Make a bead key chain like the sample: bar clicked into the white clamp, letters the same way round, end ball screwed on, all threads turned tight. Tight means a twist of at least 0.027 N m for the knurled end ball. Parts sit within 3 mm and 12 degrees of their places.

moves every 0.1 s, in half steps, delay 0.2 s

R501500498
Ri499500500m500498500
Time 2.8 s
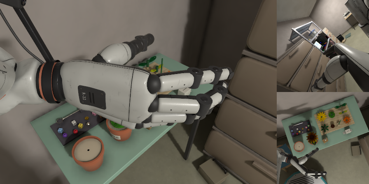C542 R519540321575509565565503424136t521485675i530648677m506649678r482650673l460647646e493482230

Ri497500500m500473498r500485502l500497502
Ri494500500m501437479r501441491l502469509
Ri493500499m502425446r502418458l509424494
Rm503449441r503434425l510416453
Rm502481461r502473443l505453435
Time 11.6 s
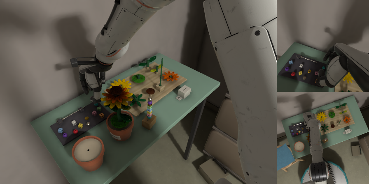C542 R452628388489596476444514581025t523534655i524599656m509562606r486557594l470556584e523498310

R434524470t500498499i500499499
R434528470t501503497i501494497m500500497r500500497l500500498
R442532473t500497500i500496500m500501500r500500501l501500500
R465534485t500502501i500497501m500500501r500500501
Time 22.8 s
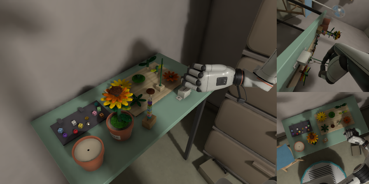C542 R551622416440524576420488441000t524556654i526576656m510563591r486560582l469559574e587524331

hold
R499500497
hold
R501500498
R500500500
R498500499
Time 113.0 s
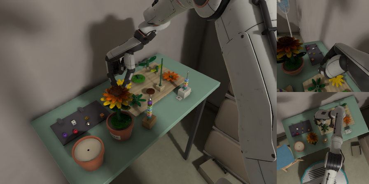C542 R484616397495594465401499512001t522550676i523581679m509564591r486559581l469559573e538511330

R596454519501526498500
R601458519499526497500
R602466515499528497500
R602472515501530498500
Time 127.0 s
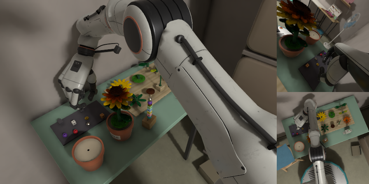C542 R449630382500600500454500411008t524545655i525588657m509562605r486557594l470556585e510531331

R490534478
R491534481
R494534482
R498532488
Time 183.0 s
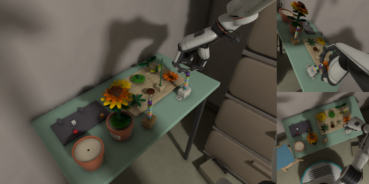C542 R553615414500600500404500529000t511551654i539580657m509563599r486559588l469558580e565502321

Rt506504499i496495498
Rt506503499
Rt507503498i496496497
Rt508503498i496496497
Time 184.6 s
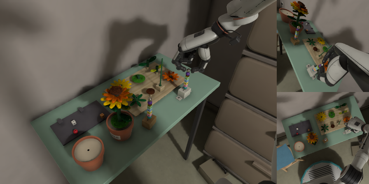C542 R553616414500600500404500529007t524546655i526585657m509563599r486559588l469558580e566502321

Rt496507499i504494499
Rt503508499i498493498
Rt507509498i495492497
Rt507505499i495494498
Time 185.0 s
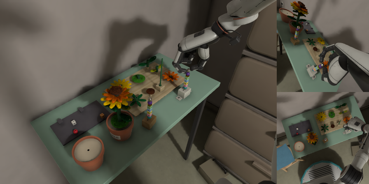C542 R553615414500600500404500529000t511552655i539579657m509563599r486559588l469558580e566502321

hold
Rt506503498i496495497
Rt507504498i496495497
Rt508504497i496496497
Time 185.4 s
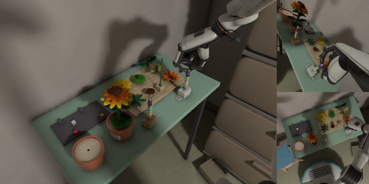C542 R553615414500600500404500529000t515555655i535577657m509563599r486559588l469558580e566502321

Rt508504497i495496497
Rt508505496i495495496
Rt508506497
Rt507507497i499494497
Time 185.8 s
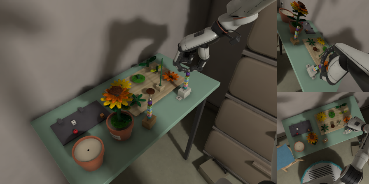C542 R553615414500600500404500529000t519552655i531579657m509563599r486559588l469558580e566502321

Rt503499499i499501500
Rt502497499i499504500
Rt501495500i499505500
Rt498496500i501504500
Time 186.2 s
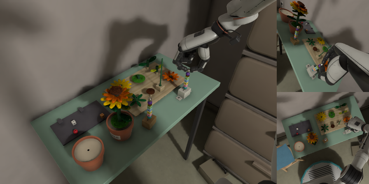C542 R553615415500600500404500529000t525550655i526581657m509563599r486559588l469558580e566502321

Rt493499500i506501500
Rt488503500i511497500
Rt488506500i511494500
Rt493507500i507494500
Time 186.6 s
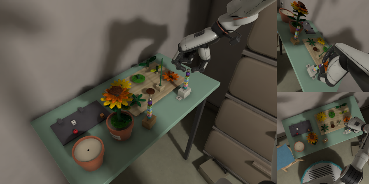C542 R553615414500600500404500529007t522546654i528586657m509563599r486559588l469558580e566502321

Rt500507499i500493498
Rt505508498i495492497
Rt506508498i494492497
Rt506504499i496495498
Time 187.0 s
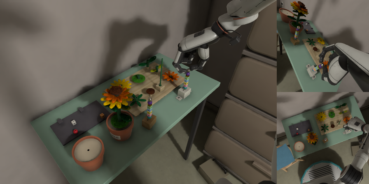C542 R553615414500600500404500529000t511554654i539578656m509563599r486559588l469558580e566502321

hold
Rt507503498i496496497
Rt508503498
Rt509504497i495496496
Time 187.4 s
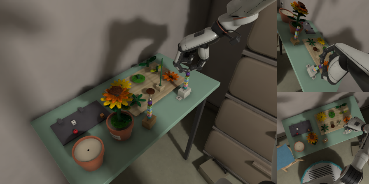C542 R553615414500600500404500529000t514555655i535577657m509563599r486559588l469558580e565502321

Rt508505497i495495497
Rt508505497i495495497
Rt507506497
Rt506507497
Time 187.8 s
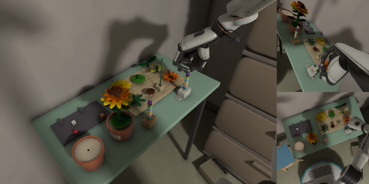C542 R553615414500600500404500529000t520552655i530580657m509563599r486559588l469558580e566502321

Rt502498500i499502500
Rt501495500i499505500
Rt500495500i500505500
Rt495498500i504503500
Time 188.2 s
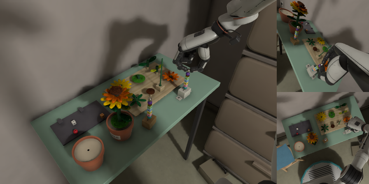C542 R553615415500600500404500529000t525550655i526581657m509563599r486559588l469558580e566502321

Rt489502500i509499500
Rt487505500i512495500
Rt491506500i509494500
Rt497506499i502494499
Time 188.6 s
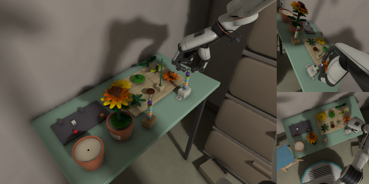C542 R553615414500600500404500529006t519547655i531585657m509563599r486559588l469558580e566502321

Rt504508498i497493498
Rt506508498i494492497
Rt507505499
hold
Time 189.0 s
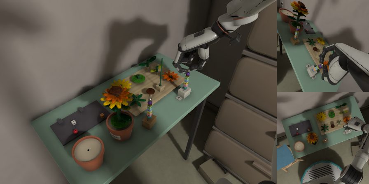C542 R553615414500600500404500529000t512555654i537577656m509563599r486559588l469558580e566502321

Rt506504498i497495497
Rt507503498i496495497
Rt508503497i495496496
Rt509504497i495495496
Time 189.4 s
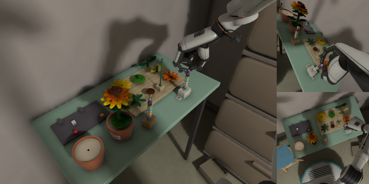C542 R553615414500600500404500529000t515555655i535577657m509563599r486559588l469558580e566502321

Rt508505497i495495497
Rt508506497
hold
Rt503499500i499501500
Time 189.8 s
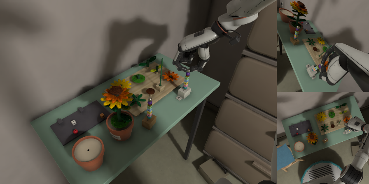C542 R553615414500600500404500529000t521552655i528580657m509563599r486559588l469558580e566502321

Rt502496500i499504500
Rt501495500i499505500
Rt498497500i502503500
Rt491500500i507500500
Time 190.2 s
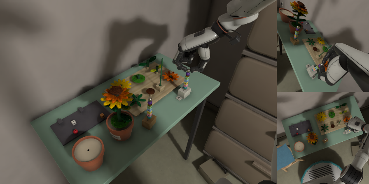C542 R553615414500600500404500529002t525549655i526582657m509563599r486559588l469558580e566502321

Rt487504500i511497500
Rt488506499i511494499
Rt495506499i506494499
Rt501507499i499493498
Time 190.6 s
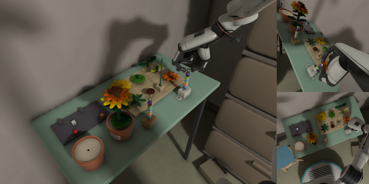C542 R553615414500600500404500529004t516548655i533584657m509563599r486559588l469558580e566502321

Rt506508499i495492498
Rt506508499i494493498
Rt506504499i496495498
Rt506503498i496496497
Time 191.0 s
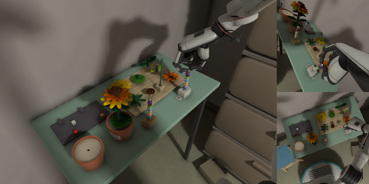C542 R553615414500600500404500529000t513556654i537576656m509563599r486559588l469558580e566502321

Rt507503498
Rt508503497i496496496
Rt508504497i495496496
Rt508505497i495495497
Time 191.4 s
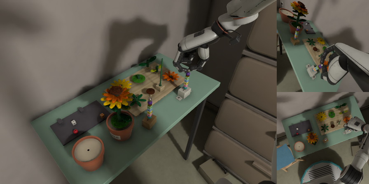C542 R553615414500600500404500529000t516554655i534578657m509563599r486559588l469558580e565502321

Rt508506497i496494497
Rt507506497i498494497
hold
Rt502497500i499503500
